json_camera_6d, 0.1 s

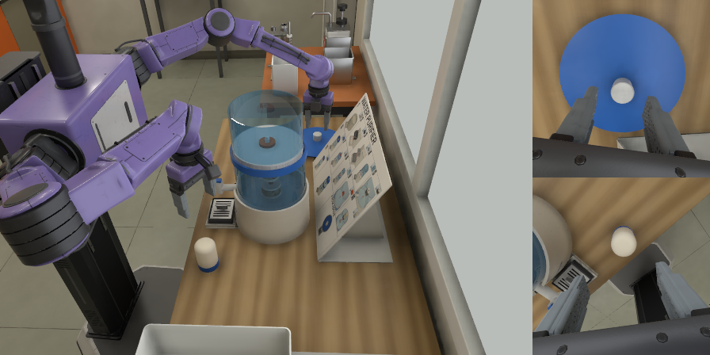R -158 53 935, 4 77 64, -59 53 -61, 78. L 178 -184 1423, 5 77 63, 95 16 -27, 53. Base. Camera 850, -5 -77 -63
{"right": {"position": [-0.158, 0.053, 0.935], "rotation": [0.806, 0.352, -0.475, -0.590, 0.534, -0.606], "gripper": 0.078}, "left": {"position": [0.178, -0.184, 1.423], "rotation": [0.313, -0.615, 0.724, 0.949, 0.164, -0.270], "gripper": 0.053}, "base": [0.000, 0.000, 0.000]}

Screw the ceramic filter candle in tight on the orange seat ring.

{"right": {"position": [-0.158, 0.100, 0.972], "rotation": [0.830, 0.323, -0.455, -0.556, 0.549, -0.624], "gripper": 0.078}, "left": {"position": [0.178, -0.184, 1.423], "rotation": [0.313, -0.615, 0.724, 0.949, 0.165, -0.270], "gripper": 0.053}, "base": [0.000, 0.000, -0.001]}
